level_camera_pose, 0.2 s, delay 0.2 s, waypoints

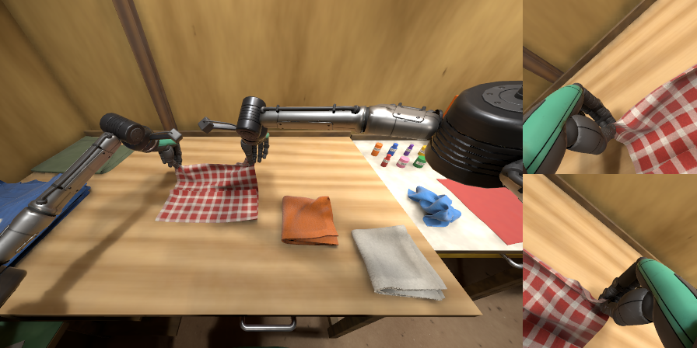R -34 336 449, 0 100 5, 1 -5 100, 0, tips 15 42 124, 22 51 126, 4 48 126, -13 47 122, -28 49 109. L -286 372 463, 0 100 3, -4 3 -100, 0, tips 13 -47 121, 16 -60 126, 4 -54 124, -13 -51 122, -28 -52 109. Base. Head 0 32. Camera 1261, 0 66 75, 100 0 0
R492584362500600505501495600000t500500500i500500500m500500500r500500500l500500500 L429593366500600503496503400000t500500500i500500500m500500500r500500500l500500500 B500500500 E500500

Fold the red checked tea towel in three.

R492583359500600503501497600001t504535481i496479490m501489494l500501500 L428591363500600500496500400000t507477487i504522491m501506497r500499500 B500499500
